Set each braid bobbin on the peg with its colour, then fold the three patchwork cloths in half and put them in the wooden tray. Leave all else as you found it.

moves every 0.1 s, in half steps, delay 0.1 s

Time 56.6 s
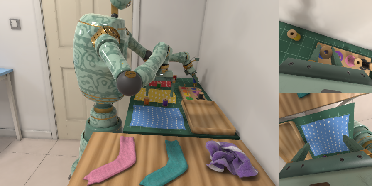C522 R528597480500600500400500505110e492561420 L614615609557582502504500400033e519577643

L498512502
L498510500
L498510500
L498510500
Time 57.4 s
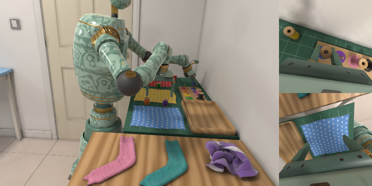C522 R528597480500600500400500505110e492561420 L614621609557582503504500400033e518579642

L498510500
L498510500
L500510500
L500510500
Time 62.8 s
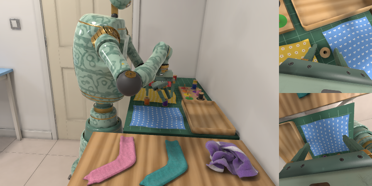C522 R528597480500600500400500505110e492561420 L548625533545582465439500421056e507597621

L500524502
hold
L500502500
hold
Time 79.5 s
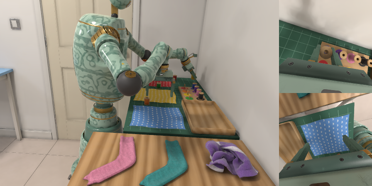C522 R528597480500600500400500505110e492561420 L609609611558582502503501400033e516577646

L460502414498510502500
L460500414498510500500e502524466
L460500416500510500500
L462502418500510500500
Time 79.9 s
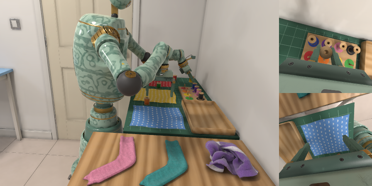C522 R528597480500600500400500505110e492561420 L601609593557582497496500400033e516582641

L467512430500508500500
L475522447
L484524465500502500500
L491520480
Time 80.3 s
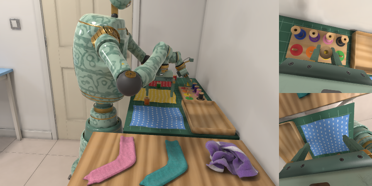C522 R528597480500600500400500505110e492561420 L594612578557582495491500400033e517586634

L494514492
hold
hold
hold
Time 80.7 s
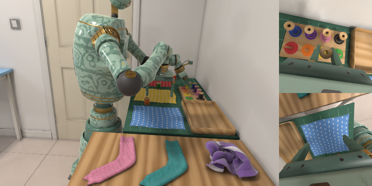C522 R528597480500600500400500505110e492561420 L593615575557582494490500401033e516587633

L500500500
L500506500
L502510500
L502512502
L500510500
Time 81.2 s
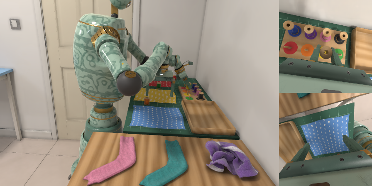C522 R528597480500600500400500505110e492561420 L593616575557582494490500400033e516587633

L498510500
L498510500
L500510500
L500510500
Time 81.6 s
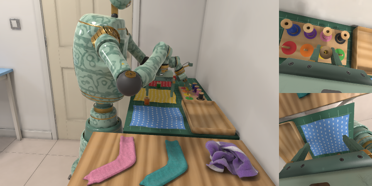C522 R528597480500600500400500505110e492561420 L593619576557582494490500400033e515587633

L500512500
L498512500
L498510500
L498510500
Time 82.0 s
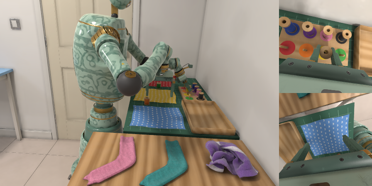C522 R528597480500600500400500505110e492561420 L593621576557582494490500400033e515588633

L500510502
L500510500
L500512500
L498512500
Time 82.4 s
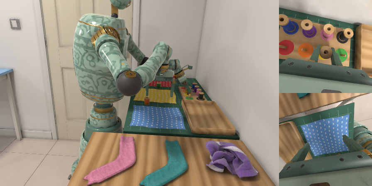C522 R528597480500600500400500505110e492561420 L594624576557582494490500400033e514588633

L498510500
L500510500
L500508500
hold
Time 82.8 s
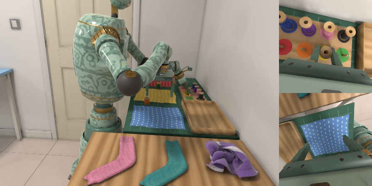C522 R528597480500600500400500505110e492561420 L593626576557582494490500400033e514589632

hold
L498498500498500500512
hold
L500498500500500500500
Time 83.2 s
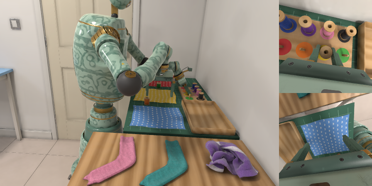C522 R528597480500600500400500505110e492561420 L593627575557582494490500401046e513589633

hold
hold
L496488502
L492476502
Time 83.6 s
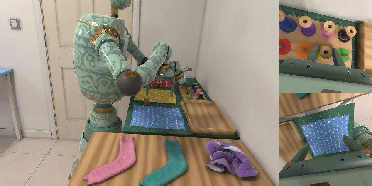C522 R528597480500600500400500505110e492561420 L593627575557582494490500401045e514589632

L488458501
L484446503e502498504
L483440515502496500500
L484448533502492500500
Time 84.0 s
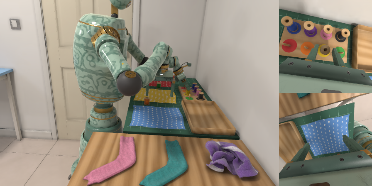C522 R528597480500600500400500505110e492561420 L591617576557582494490500400045e514588634

L489464560500484500500
L494486580500476500500
L497498592500472500500
L499502594500472500511
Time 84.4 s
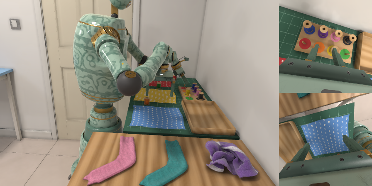C522 R528597480500600500400500505110e492561420 L589611589558582502503500400045e512587640

L499500596500472500500e474494537
L497500594500472500500
L497500594502472500500
L497500594502472500500
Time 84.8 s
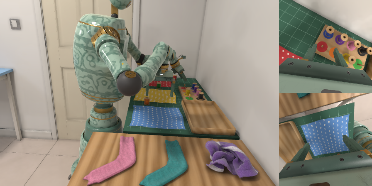C522 R528597480500600500400500505110e492561420 L589612609556582513523500403056e506585648

L497500594500472500500
L497500594500472500500
L497500596500472500500
L495500594500472500500
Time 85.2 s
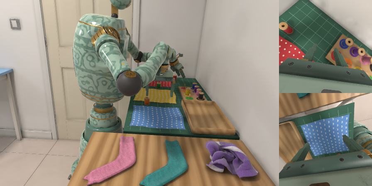C522 R528597480500600500400500505110e492561420 L588612629552582524542500409056e502582656

L495500594502472500500e483488521
L497500594502472500500
L497504592500478500500
L498508590500486500500
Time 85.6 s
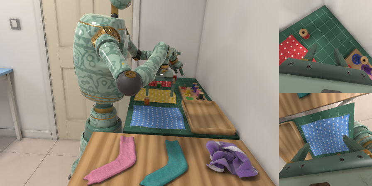C522 R528597480500600500400500505110e492561420 L588612649546582534560500420056e498578661

L498512590
L498514586
L498512576
L499510564
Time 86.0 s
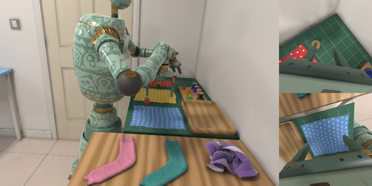C522 R528597480500600500400500505110e492561420 L587615668545582536563500422056e494573667

L498508548
L498504534
L499502516
hold
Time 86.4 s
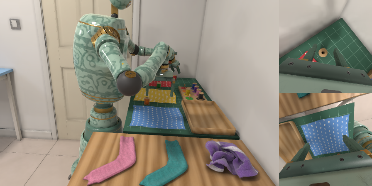C522 R528597480500600500400500505110e492561420 L587617677545582536563500422056e491570670

hold
hold
L498508500
L498518500
L496530498500498500500
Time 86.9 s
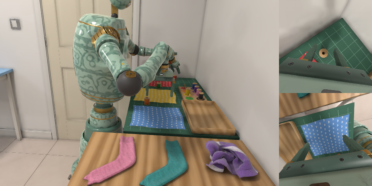C522 R528597480500600500400500505110e492561420 L587618677545582536563500422056e491570670

L496540498
L496544498
L498544500e499522486
L500534500
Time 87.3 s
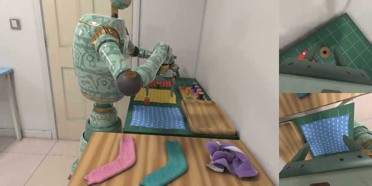C522 R528597480500600500400500505110e492561420 L586627677544582537564500423056e491573668

L500524500
hold
L498504500
hold
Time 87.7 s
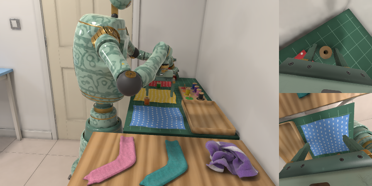C522 R528597480500600500400500505110e492561420 L587631677544582537564500423056e491576667

hold
L500498500500500500497
hold
L500498500500500500497
hold
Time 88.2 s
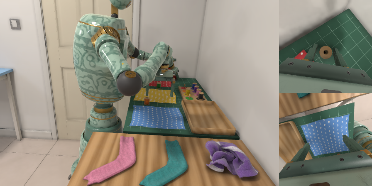C522 R528597480500600500400500505110e492561420 L587631677544582537564500423053e491576667

L498500500500500500497
hold
L500498500500500500497
L500498500
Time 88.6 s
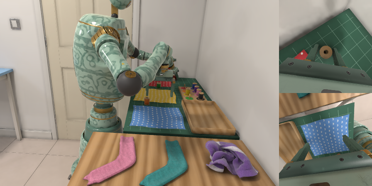C522 R528597480500600500400500505110e492561420 L586631677544582537564500423047e491576667

L500500500500500500497
hold
L500498500500500500497
hold
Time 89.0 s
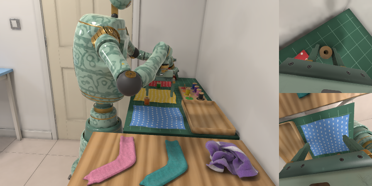C522 R528597480500600500400500505110e492561420 L587631677544582537564500423041e491576667

L498498500500500500497
hold
L500500500500500500497
hold
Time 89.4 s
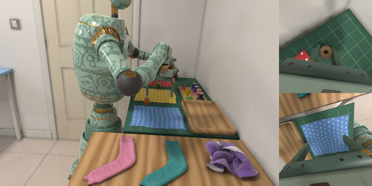C522 R528597480500600500400500505110e492561420 L586631677544582537564500423035e491576667

L500500498500500500497
hold
hold
L498500500
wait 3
L500488500
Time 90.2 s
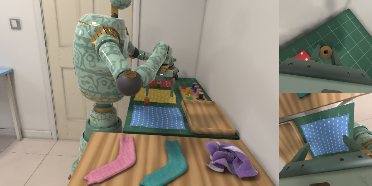C522 R528597480500600500400500505110e492561420 L586631677544582537564500423034e491576667

L500474500
L500454502
L498438500
L500422498
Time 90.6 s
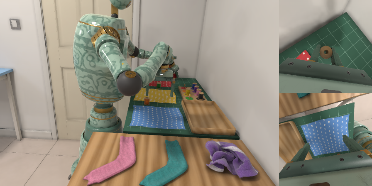C522 R528597480500600500400500505110e492561420 L586624677544582537564500423034e491574668

L500418492500502500500
L504436468500508500500
L507464442500516500500
L512484419500522500500
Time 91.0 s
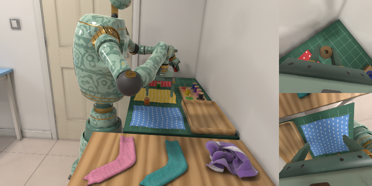C522 R528597480500600500400500505110e492561420 L587610672546582535560500420034e491568671

L513496407500526500500e517524479
L513500403498528500500
L513502403498528500500
L513500403500526500500
